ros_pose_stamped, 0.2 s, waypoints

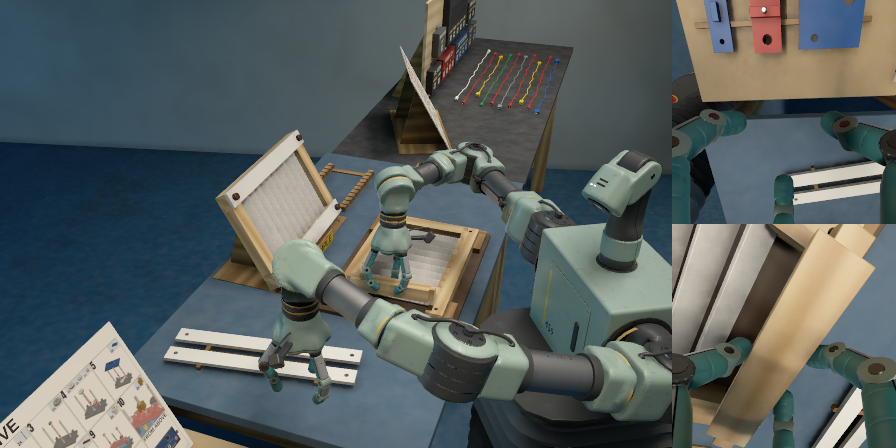R 333 -390 908, 5 17 -98, 50 85 17, 47, tips 0 -37 147, 22 14 146, -27 15 145. L 586 42 1031, 0 0 -100, 100 -4 0, 68, tips 0 42 147, 37 -21 146, -36 -21 146. Base. Camera 681 992 1886, -14 -86 -50, -99 16 0
right_pose: {position: {x: 0.3326, y: -0.3904, z: 0.9084}, orientation: {x: 0.260, y: 0.962, z: 0.087, w: 0.003}}
right_gripper: {position: 0.0468}
right_thumb: {thumb_x: 0.0000, thumb_y: -0.0374, thumb_z: 0.1470}
right_index: {index_x: 0.0224, index_y: 0.0140, index_z: 0.1458}
right_middle: {middle_x: -0.0266, middle_y: 0.0149, middle_z: 0.1452}
left_pose: {position: {x: 0.5860, y: 0.0416, z: 1.0311}, orientation: {x: 0.720, y: 0.694, z: 0.000, w: 0.002}}
left_gripper: {position: 0.0683}
left_thumb: {thumb_x: 0.0000, thumb_y: 0.0420, thumb_z: 0.1467}
left_index: {index_x: 0.0368, index_y: -0.0213, index_z: 0.1463}
left_middle: {middle_x: -0.0362, middle_y: -0.0210, middle_z: 0.1461}
base: {forward: 0.0000, left: 0.0000, turn_left: 0.000}

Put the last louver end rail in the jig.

right_pose: {position: {x: 0.3344, y: -0.3901, z: 0.9038}, orientation: {x: 0.260, y: 0.962, z: 0.087, w: 0.003}}
right_gripper: {position: 0.0318}
right_thumb: {thumb_x: 0.0000, thumb_y: -0.0308, thumb_z: 0.1454}
right_index: {index_x: 0.0206, index_y: 0.0080, index_z: 0.1445}
right_middle: {middle_x: -0.0264, middle_y: 0.0124, middle_z: 0.1450}
left_pose: {position: {x: 0.5863, y: 0.0418, z: 1.0307}, orientation: {x: 0.720, y: 0.694, z: 0.000, w: 0.002}}
left_thumb: {thumb_x: 0.0000, thumb_y: 0.0415, thumb_z: 0.1466}
left_index: {index_x: 0.0372, index_y: -0.0212, index_z: 0.1464}
left_middle: {middle_x: -0.0360, middle_y: -0.0210, middle_z: 0.1462}
base: {forward: 0.0001, left: 0.0001, turn_left: 0.000}
